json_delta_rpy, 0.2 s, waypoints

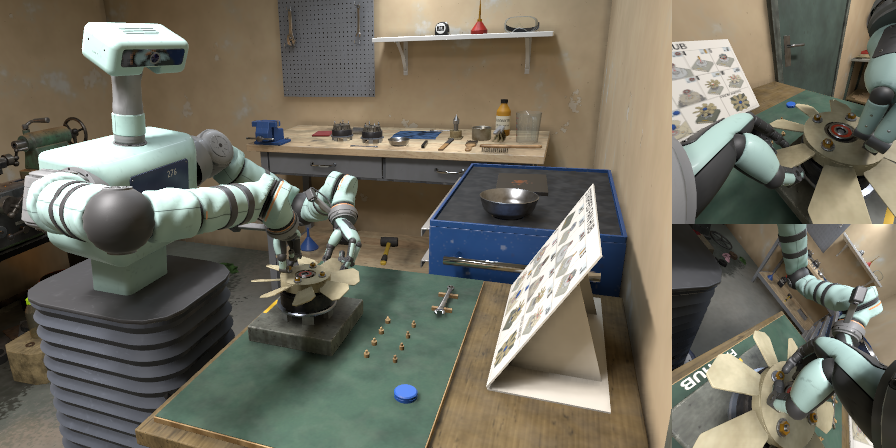R 398 -2 138, 1 -1 -100, -9 100 -2, 6, tips 15 27 90, 15 53 92, 5 37 59. L 463 74 120, -25 -59 -76, -92 40 0, 19, tips 12 -17 104, 13 -61 106, 5 -36 63. Base. Camera 885 -912 583, -37 87 -32, 93 37 -4

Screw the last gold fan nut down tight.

{"right": {"position": {"x": -1.2, "y": 2.1, "z": -0.5}, "rotation": {"roll": 0.4, "pitch": 0.4, "yaw": 26.0}, "thumb": {"thumb_x": 0.1, "thumb_y": 0.1, "thumb_z": 0.0}, "index": {"index_x": -0.4, "index_y": 0.0, "index_z": -0.1}, "middle": {"middle_x": 0.0, "middle_y": 0.0, "middle_z": 0.2}}, "left": {"position": {"x": 0.0, "y": 0.3, "z": 0.0}, "rotation": {"roll": 0.0, "pitch": 0.1, "yaw": -0.1}, "grip": 0.06, "thumb": {"thumb_x": 0.9, "thumb_y": -1.4, "thumb_z": 0.8}, "index": {"index_x": 0.0, "index_y": 3.5, "index_z": -0.5}, "middle": {"middle_x": 0.0, "middle_y": 0.0, "middle_z": 0.1}}, "base": {"forward": 0.0, "left": -0.1, "turn_left": 0.0}}
